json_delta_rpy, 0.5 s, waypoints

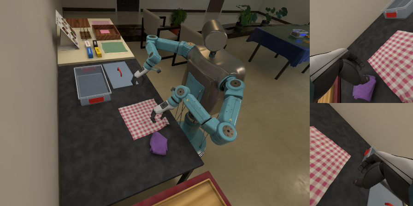R 507 -165 146, 0 0 -100, 100 0 0, 30, tips 15 25 124, 21 69 125, 4 70 126. L 505 170 148, 0 -1 -100, -100 0 0, 30, tips 15 -24 125, 21 -69 125, 4 -69 125. Base. Camera 837 677 850, -36 -62 -69, -91 39 12

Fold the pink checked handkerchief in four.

{"right": {"position": {"x": 24.8, "y": 57.3, "z": -99.1}, "rotation": {"roll": 0.1, "pitch": -0.2, "yaw": 5.5}, "grip": 0.30, "thumb": {"thumb_x": 0.0, "thumb_y": 0.6, "thumb_z": -0.1}, "index": {"index_x": 0.0, "index_y": -1.0, "index_z": 0.0}, "middle": {"middle_x": 0.0, "middle_y": -1.0, "middle_z": 0.0}}, "left": {"position": {"x": 6.9, "y": -23.3, "z": -100.1}, "rotation": {"roll": 0.5, "pitch": 0.2, "yaw": 5.4}, "grip": 0.32, "thumb": {"thumb_x": 0.0, "thumb_y": -0.1, "thumb_z": 0.0}, "index": {"index_x": -0.2, "index_y": -0.2, "index_z": 0.2}, "middle": {"middle_x": 0.1, "middle_y": -0.1, "middle_z": -0.3}}, "base": {"forward": 0.0, "left": 0.2, "turn_left": 0.0}}
